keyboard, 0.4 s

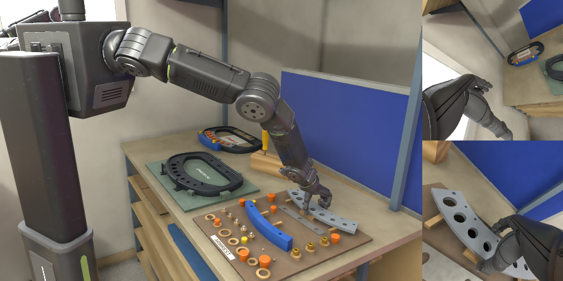R 330 577 940, 0 100 0, 89 0 46, 64, tips 13 2 104, 20 78 105, 5 78 105, -9 34 56, -18 33 50. L -522 119 1418, 0 100 0, -54 0 -84, 81, tips 13 10 103, 18 -89 104, 3 -90 105, -11 -90 102, -24 -88 86. Base. Camera 609, -1 33 94, 100 2 0

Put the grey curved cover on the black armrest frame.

R> x25 thumb 0 6 0 index 0 -7 0 middle 0 -5 0
